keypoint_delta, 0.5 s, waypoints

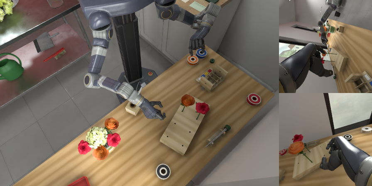R 79 911 380, 78 60 18, 25 -4 -97, 18, tips 17 23 106, 17 70 108, 6 43 74, -10 40 66, -21 39 59. L 285 829 703, 12 76 -64, 85 25 46, 48, tips 15 -4 125, 15 -90 126, 6 -44 74, -10 -41 66, -21 -39 60. Base. Camera 1938, -5 88 47, 100 6 0

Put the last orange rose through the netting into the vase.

R594529488460512541475517557t500501500i500500500m500500499r500500499l500500500 L501500500495499498503502502t500500500i500500500m500500500l500500500 B500500500
